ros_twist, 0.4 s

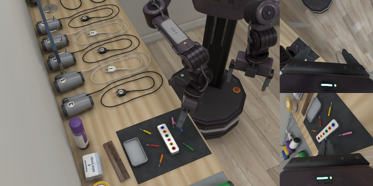R 687 5 68, 58 -14 -80, -81 -19 -55, 5. L 537 192 222, 0 0 -100, 0 100 0, 110. Camera 1309 145 1064, -56 -27 -79, -38 92 -4

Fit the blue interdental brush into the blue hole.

right_twist: {linear: {x: 0.002, y: -0.060, z: -0.001}, angular: {x: -0.88, y: -0.10, z: 0.62}}
right_gripper: {position: 0.000}
left_twist: {linear: {x: 0.000, y: 0.000, z: 0.000}, angular: {x: 0.00, y: 0.00, z: 0.00}}
left_gripper: {position: 0.110}
